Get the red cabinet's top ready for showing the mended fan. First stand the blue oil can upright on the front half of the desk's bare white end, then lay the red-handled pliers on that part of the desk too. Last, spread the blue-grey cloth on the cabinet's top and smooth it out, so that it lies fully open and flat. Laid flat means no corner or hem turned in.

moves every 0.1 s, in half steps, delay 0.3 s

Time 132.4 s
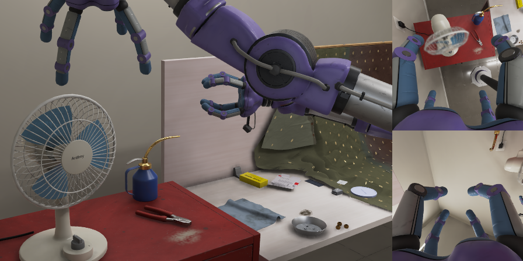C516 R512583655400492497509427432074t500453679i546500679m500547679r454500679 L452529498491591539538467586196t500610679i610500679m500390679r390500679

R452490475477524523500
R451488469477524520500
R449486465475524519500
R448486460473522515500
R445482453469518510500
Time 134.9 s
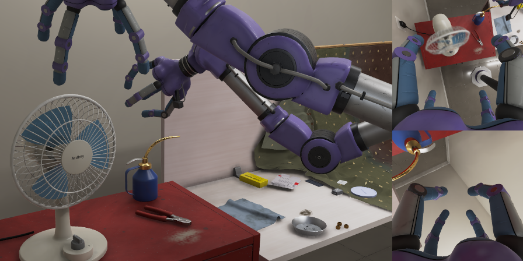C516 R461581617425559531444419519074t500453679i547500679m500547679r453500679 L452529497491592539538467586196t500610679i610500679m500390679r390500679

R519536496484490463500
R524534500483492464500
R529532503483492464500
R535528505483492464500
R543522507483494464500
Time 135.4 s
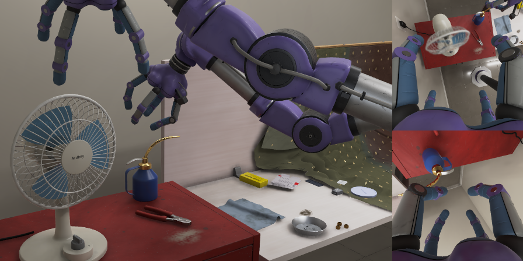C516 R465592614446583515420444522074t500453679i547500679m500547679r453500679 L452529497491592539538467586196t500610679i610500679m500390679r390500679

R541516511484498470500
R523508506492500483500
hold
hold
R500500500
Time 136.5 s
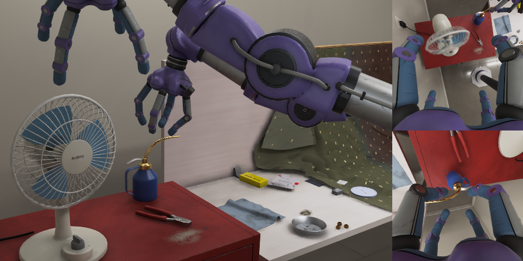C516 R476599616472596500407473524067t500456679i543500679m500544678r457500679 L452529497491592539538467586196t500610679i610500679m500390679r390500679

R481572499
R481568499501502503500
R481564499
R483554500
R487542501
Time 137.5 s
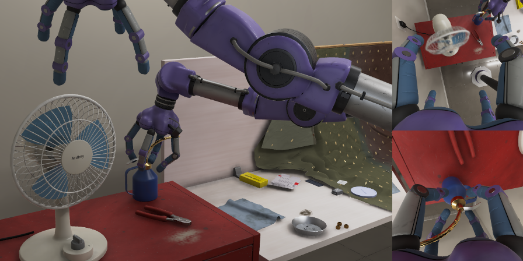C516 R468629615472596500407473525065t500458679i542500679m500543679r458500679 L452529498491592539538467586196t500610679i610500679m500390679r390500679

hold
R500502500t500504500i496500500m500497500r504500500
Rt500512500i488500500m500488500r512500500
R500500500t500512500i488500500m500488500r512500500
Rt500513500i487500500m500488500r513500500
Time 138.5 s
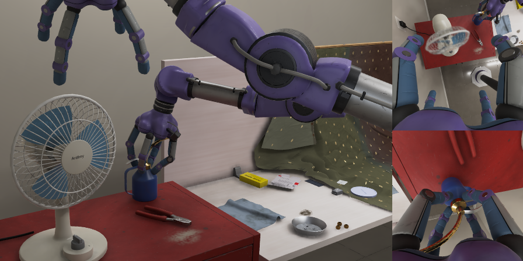C516 R467631615472596500407473525040t500472680i527500680m501532681r470500681 L452529497491592539538467586196t500610679i610500679m500390679r390500679

Ri494501497r509501496
Rt500505498i493501497m498490496r510501496
Rt500506497i492502496m498489495r511501495
R500496500t500507497i491502496m498487495r512501495
R500480500t500507497i490502496m498486494r513501494
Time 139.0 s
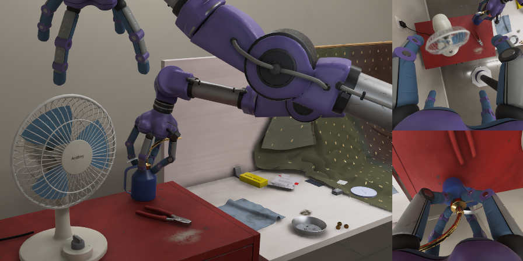C516 R467631615473596500407474525038t500472678i527499677m501530678r471500678 L452529497491592539538467586196t500610679i610500679m500390679r390500679

R503462502500502500500t500506497i489502495m499485493r514502493
R516440506500506500500t500507496i488502494m499485492r516503492
R532438510500512500500t500508496i487502493m499484492r517503491
R550452515498518499500i486502493m499483492r518503491
R563468518499522497500t500509495i485502492m499482491r519503490
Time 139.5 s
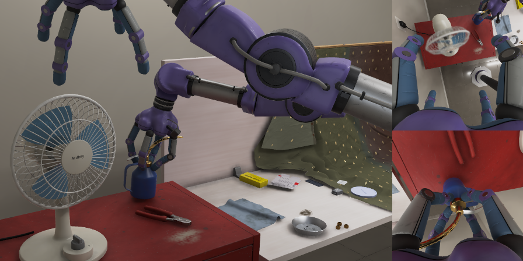C516 R467627615473596500407474526035t500474677i526500677m500529677r472499678 L451529498491592539538467586196t500610679i610500679m500390679r390500679

R574482519498526496500t500510495i484502491m499481490r520503489
R587494518498528496500i483502491m499480490r521504489
R597508517498528496500t500511495i482502491m499479489r522504488
R602522513498528496500t500512494i481502490m499478488r523504487
R601532511498528496500i480502489m499477487r524504486
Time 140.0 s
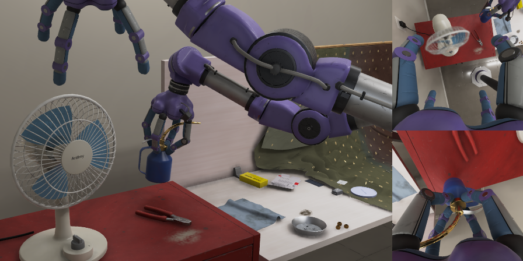C516 R480617619474596504412475541034t500474677i526499677m500529677r472499678 L452529498491591539538467586196t500610679i610500679m500390679r390500679

R600540509496526495500t500513493i479502489m499475487r525504486
R598544508496524495500
R596546507498522496500r526504485
R596548504498522496500
R596550504496522495500
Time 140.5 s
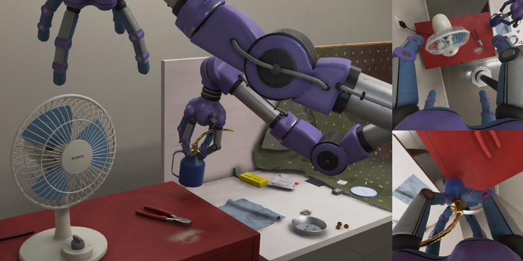C516 R506623622477597509425477562034t500475677i526499677m500528677r472499677 L452529497491591539538467586196t500610679i610500679m500390679r390500679

R595550506496522495500
R595550506498522496500
R595550506498522496500
R598550506498522496500
R596550507498522496500i479503488m498475486
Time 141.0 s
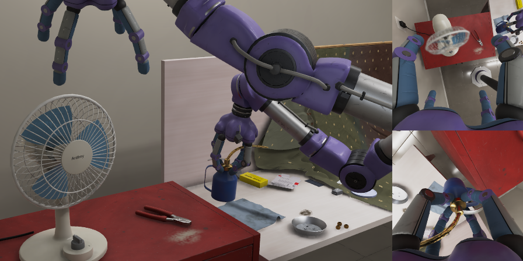C516 R532635623481598512438479576034t500475677i526499677m500528677r472499677 L452529498491591539538467586196t500610679i610500679m500390679r390500679

R596548504498522496500
R593548505498522496500
R590550505497520498500
R578552507497518498500
R555556504497512498500
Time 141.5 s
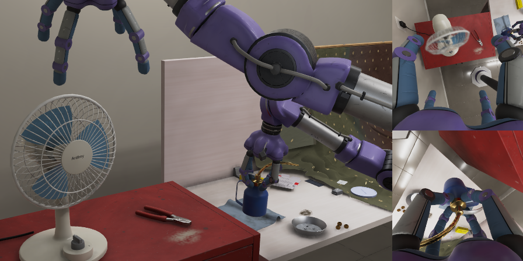C516 R557648625486598514454481587034t500475677i525500677m500528677r472499677 L452529498491591539538467586196t500610679i610500679m500390679r390500679

R531556501498506499500i480503489r526505484
R512550501
R503538499
R500528500
R500518500
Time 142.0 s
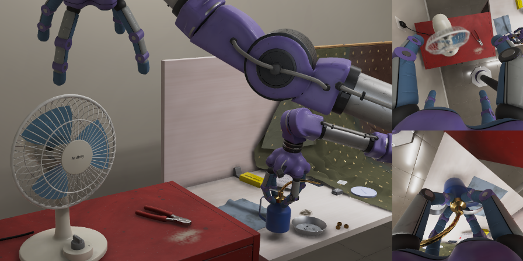C516 R574663625489598515466483592034t500475677i525500677m500528677r472499677 L452529497491591539538467586196t500610679i610500679m500390679r390500679

hold
R502506501
hold
Rt500511494i479504489m497474485
R502508501t500509495i483503491m498478488r521504488
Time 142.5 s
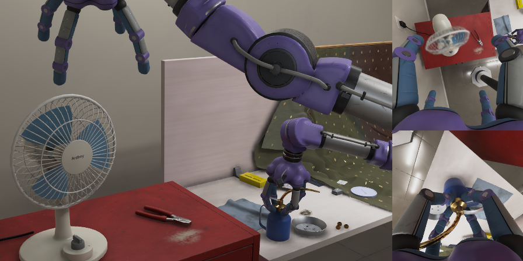C516 R574669625490598515466483592034t500475676i526500677m501529677r473500677 L452529497491591539538467586196t500610679i610500679m500390679r390500679

Rt500503498i493501497m499491496r509502496
Rt500499500i501500500m500501500r499500500
Rt500497500i503500500m500503500r497500500
Rt500495500i504500500m500504500r495500500
Rt500481502i517500501m499516501r483500501
Rt500478502i519500501r485500501
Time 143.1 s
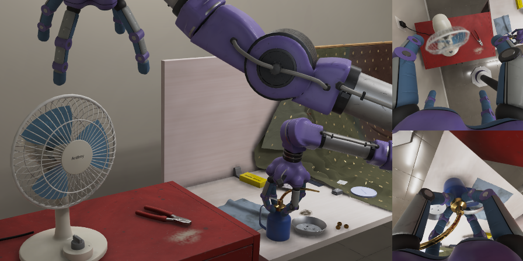C516 R574669626489598514466483592037t500474676i528500677m501531677r471500677 L452529497491591539538467586196t500610679i610500679m500390679r390500679

Rt500486502i513500501m499509501
Rt500497501r496500501
Ri500500501
hold
hold
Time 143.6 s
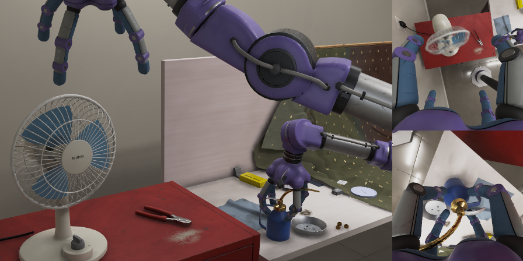C516 R574670626489598515466483592072t500453679i546500678m500545678r455500678 L452529498491592539538467586196t500610679i610500679m500390679r390500679

Rm500501500
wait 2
R502478497t500489500i511500500m500511500r489500500
R504454493t500484500i516500500m500516500r484500500
R507430490
R508416488m500507500
R505402486
R494400484498502499500
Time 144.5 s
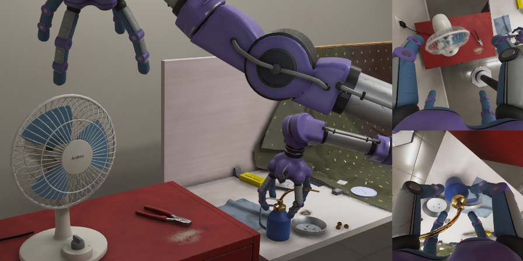C516 R575664625489598515466482592096t500441679i557500679m500557679r443500679 L452529497491591539538467586196t500610679i610500679m500390679r390500679

R474426485499502502500
R455458489
R443476491499502504500
R435484490499502504500
R426492491501502506500
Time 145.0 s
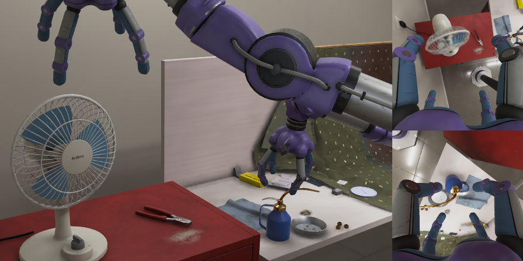C516 R572642621488598515467482593103t500438679i561500679m500561679r438500679 L452529497491592539538467586196t500610679i610500679m500390679r390500679

R416500489501502506500
R406502485501502506500
R395500477501502506500
R389498471501504503500
R389498464499504502500
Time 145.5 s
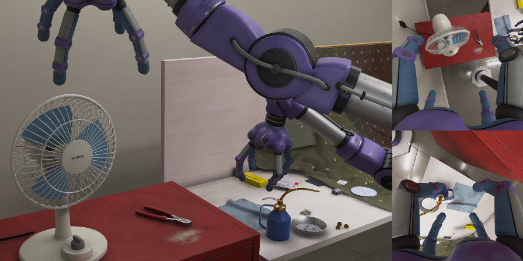C516 R553639619484598514469482593103t500438679i561500679m500561679r438500679 L452529497491592539538467586196t500610679i610500679m500390679r390500679

R391498458497504501500
R394498453497504498500
R396498447496504495500
R398498443496502495500
R402498438494504494500
